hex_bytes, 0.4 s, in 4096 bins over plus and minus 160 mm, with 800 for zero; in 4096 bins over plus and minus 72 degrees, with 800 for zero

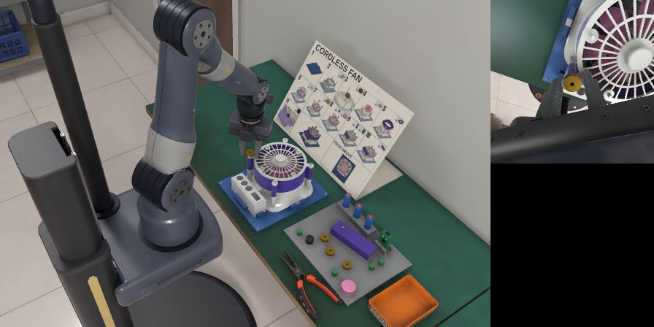R 20 1004 1023, 0 100 0, 95 0 -30, 31. Base. Camera 1128, 0 72 70, 100 -1 0

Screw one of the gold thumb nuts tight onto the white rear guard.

8018077FA7FE8002B1B76800800800
